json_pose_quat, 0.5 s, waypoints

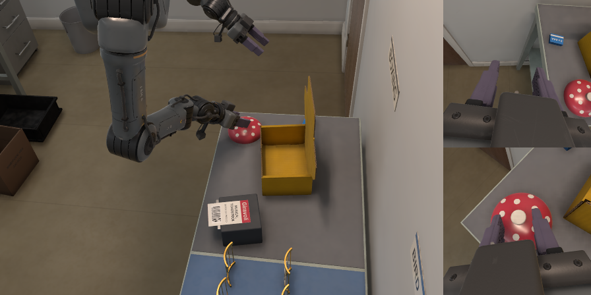R 233 101 68, 56 47 -68, 64 -77 0, 43. L 323 335 189, 71 -28 -65, -37 -93 0, 51. Base. Camera 251 -1068 1142, -6 70 -72, 100 -1 -9
{"right": {"position": [0.233, 0.101, 0.068], "rotation": [0.137, -0.862, -0.312, -0.375], "gripper": 0.043}, "left": {"position": [0.323, 0.335, 0.189], "rotation": [0.079, 0.890, -0.174, 0.414], "gripper": 0.051}, "base": [0.000, 0.000, 0.000]}

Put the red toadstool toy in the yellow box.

{"right": {"position": [0.246, 0.112, 0.057], "gripper": 0.017}}
